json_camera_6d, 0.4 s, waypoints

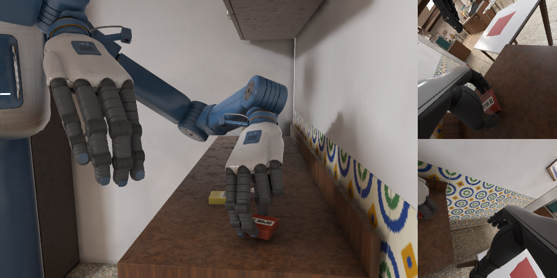R -153 30 526, 2 99 16, 60 12 -79, 136, tips 21 -15 175, 30 148 177, 6 149 178, -18 150 173, -40 147 146. L 95 163 705, 17 98 7, 45 -14 88, 71, tips 21 -21 177, 34 -113 178, 9 -113 178, -14 -57 90, -30 -56 81. Camera 310, -2 -99 -16
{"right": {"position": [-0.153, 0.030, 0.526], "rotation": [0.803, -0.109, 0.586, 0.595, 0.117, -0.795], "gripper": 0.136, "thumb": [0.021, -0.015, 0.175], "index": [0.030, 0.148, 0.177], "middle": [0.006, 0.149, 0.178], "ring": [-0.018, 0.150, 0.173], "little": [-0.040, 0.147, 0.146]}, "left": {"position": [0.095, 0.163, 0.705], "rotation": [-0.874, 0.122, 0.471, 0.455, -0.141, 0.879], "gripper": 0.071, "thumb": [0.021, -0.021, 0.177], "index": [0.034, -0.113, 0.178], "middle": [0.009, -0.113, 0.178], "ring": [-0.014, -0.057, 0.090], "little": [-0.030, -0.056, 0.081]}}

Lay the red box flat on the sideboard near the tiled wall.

{"right": {"position": [-0.153, 0.030, 0.526], "rotation": [0.803, -0.110, 0.586, 0.596, 0.116, -0.795], "gripper": 0.136, "thumb": [0.021, -0.015, 0.175], "index": [0.030, 0.148, 0.177], "middle": [0.006, 0.149, 0.178], "ring": [-0.018, 0.150, 0.173], "little": [-0.040, 0.147, 0.146]}, "left": {"position": [0.145, 0.126, 0.748], "rotation": [-0.936, 0.145, 0.320, 0.298, -0.156, 0.942], "gripper": 0.055, "thumb": [0.022, -0.031, 0.176], "index": [0.033, -0.108, 0.178], "middle": [0.009, -0.108, 0.177], "ring": [-0.014, -0.058, 0.084], "little": [-0.030, -0.058, 0.076]}}
